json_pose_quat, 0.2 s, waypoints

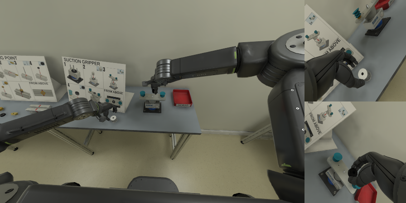R 542 13 176, 1 0 -100, 96 28 1, 22, tips 12 22 104, 20 56 105, 6 57 105, -8 34 49, -18 33 45. L 447 256 61, 0 0 -100, -96 29 0, 45, tips 13 -10 105, 20 -68 105, 5 -68 106, -8 -34 56, -18 -33 50. Base. Head 3 49. Camera 132 6 554, 66 3 -75, 5 -100 0
{"right": {"position": [0.542, 0.013, 0.176], "rotation": [0.002, 0.602, 0.798, 0.002], "gripper": 0.022, "thumb": [0.012, 0.022, 0.104], "index": [0.020, 0.056, 0.105], "middle": [0.006, 0.057, 0.105], "ring": [-0.008, 0.034, 0.049], "little": [-0.018, 0.033, 0.045]}, "left": {"position": [0.447, 0.256, 0.061], "rotation": [0.002, -0.595, 0.803, -0.001], "gripper": 0.045, "thumb": [0.013, -0.010, 0.105], "index": [0.020, -0.068, 0.105], "middle": [0.005, -0.068, 0.106], "ring": [-0.008, -0.034, 0.056], "little": [-0.018, -0.033, 0.050]}, "base": [0.000, 0.000, 0.000], "head": [0.050, 0.850]}

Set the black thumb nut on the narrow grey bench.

{"right": {"position": [0.489, -0.026, 0.182], "rotation": [-0.001, 0.626, 0.780, -0.002], "gripper": 0.006, "thumb": [0.014, 0.034, 0.101], "index": [0.019, 0.049, 0.103], "middle": [0.005, 0.052, 0.103], "ring": [-0.009, 0.035, 0.047], "little": [-0.018, 0.034, 0.043]}, "left": {"position": [0.447, 0.255, 0.062], "rotation": [0.003, -0.595, 0.803, 0.000], "thumb": [0.012, -0.010, 0.105], "middle": [0.005, -0.067, 0.106], "ring": [-0.009, -0.034, 0.055], "little": [-0.018, -0.033, 0.049]}, "head": [0.051, 0.850]}
